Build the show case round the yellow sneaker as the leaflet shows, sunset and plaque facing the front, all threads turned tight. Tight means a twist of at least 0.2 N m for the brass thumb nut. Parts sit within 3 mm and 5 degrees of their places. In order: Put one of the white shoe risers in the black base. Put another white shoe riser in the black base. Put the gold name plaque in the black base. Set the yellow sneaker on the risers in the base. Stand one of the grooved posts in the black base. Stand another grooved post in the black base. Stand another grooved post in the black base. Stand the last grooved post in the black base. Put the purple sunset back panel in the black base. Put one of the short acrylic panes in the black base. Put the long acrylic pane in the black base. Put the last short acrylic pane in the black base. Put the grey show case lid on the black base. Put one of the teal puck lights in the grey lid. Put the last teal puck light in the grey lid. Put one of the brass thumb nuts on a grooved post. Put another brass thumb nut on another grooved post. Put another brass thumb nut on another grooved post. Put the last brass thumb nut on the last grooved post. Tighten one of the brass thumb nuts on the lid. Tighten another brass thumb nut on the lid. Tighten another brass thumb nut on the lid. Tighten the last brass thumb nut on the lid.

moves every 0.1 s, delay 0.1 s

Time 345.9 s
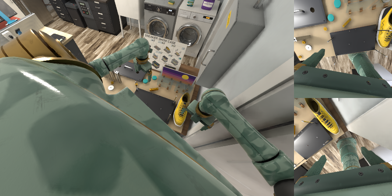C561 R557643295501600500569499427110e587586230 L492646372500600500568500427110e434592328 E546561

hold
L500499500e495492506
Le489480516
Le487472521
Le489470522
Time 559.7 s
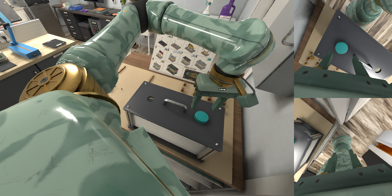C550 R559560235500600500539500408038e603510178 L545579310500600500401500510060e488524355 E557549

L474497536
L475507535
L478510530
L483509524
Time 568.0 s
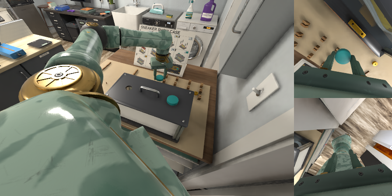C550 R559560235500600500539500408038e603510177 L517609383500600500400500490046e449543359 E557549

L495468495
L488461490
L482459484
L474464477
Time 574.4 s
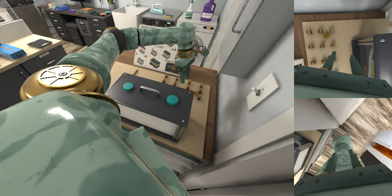C550 R559560235500600500539500408038e603510177 L554603367523595480437499422044e473550359 E557549

L543528513499488496500
L540528512500488495500
L532527511500490496500
L523525508500492497500
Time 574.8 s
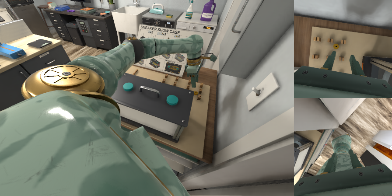C550 R559560235500600500539500408038e603510177 L570613371530593482451499413044e485555356 E557549

L514521505500494497500
L506515503501496498500
L501509502501498499500
L500504501
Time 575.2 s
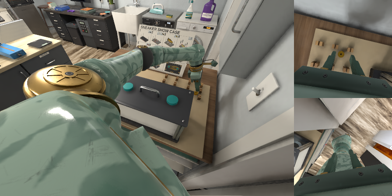C550 R559560235500600500539500408038e603510177 L577623374535592484459500409044e493560352 E557549

L500502500
hold
hold
hold
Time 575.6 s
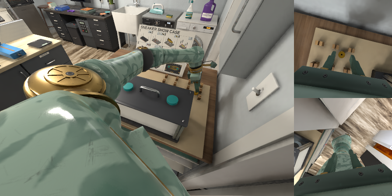C550 R559560235500600500539500408038e603510177 L577624374536592484459500409044e493561352 E557549

L499503501
L499508501
L500515501
L500519501
L500518500
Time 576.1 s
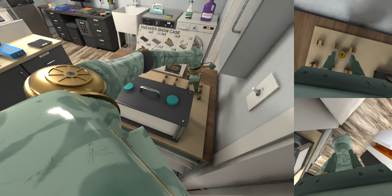C550 R559560235500600500539500408038e603510177 L577628374535592484459500409044e494563351 E557549

L499515500
L500510500
L500506500500500500460
L499501500500500500460
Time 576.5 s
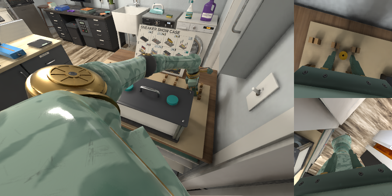C550 R559560235500600500539500408038e603510177 L577634374536592484459500409044e496566349 E557549

L499498500500500500470
hold
hold
hold
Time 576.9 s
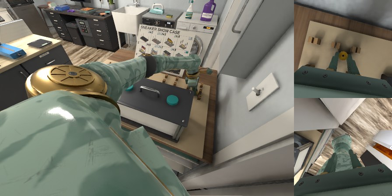C550 R559560235500600500539500408038e603510177 L577635374536592484459500409026e496566349 E557549

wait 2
L500497499
L500495499
L499493500
L499489499e496492505
L498477497e490486509
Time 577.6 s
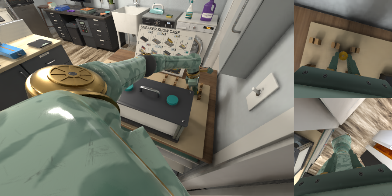C550 R559560235500600500539500408038e603510177 L577633374536592484459500409026e496565349 E557549

L496464494e483482512
L490457488
L484454481
L480455476
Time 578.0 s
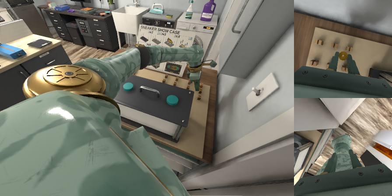C550 R559560235500600500539500408038e603510177 L575620372536592485459501409026e488558354 E557549

L478457473499500500500
L476460470
L475462468
L474464467
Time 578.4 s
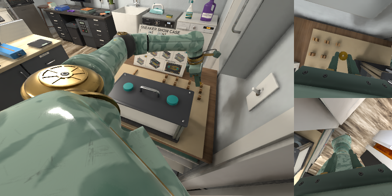C550 R559560235500600500539500408038e603510177 L564599359536592485460501408026e470548360 E557549

L473465466
L473467467
L475471470
L479479473
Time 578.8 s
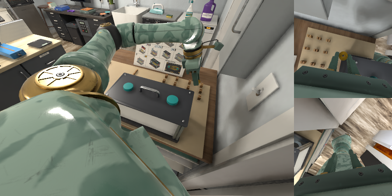C550 R559560235500600500539500408038e603510177 L553585345536592485460501408026e460542360 E557549

L483488477
L489499486
L495507494
L499507498
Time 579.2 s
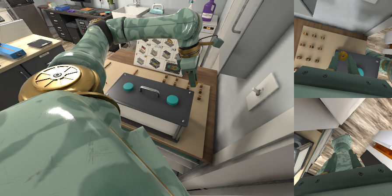C550 R559560235500600500539500408038e603510178 L546581337536592485459501409026e456541360 E557549

L500503500
hold
hold
hold
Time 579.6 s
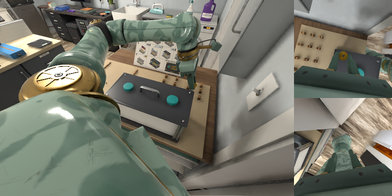C550 R559560235500600500539500408038e603510177 L546583337536592484459500409026e456542360 E557549

L500501500
L500503500
L500505500
L499506500
L499505501
